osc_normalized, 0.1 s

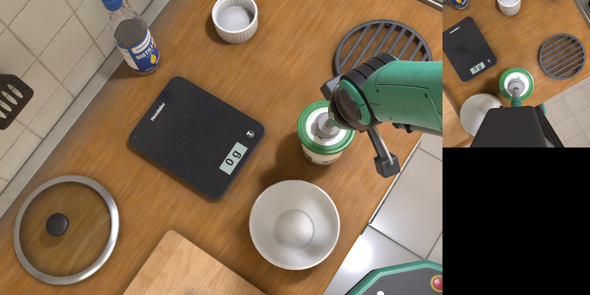R 225 -462 124, 8 -22 -97, -94 -33 0, 40. Camera 353 -177 965, 6 -32 -95, -98 18 -12

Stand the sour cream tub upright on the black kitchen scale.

[0.006, -0.007, -0.038, 0.000, 0.000, 0.000, -1.00]
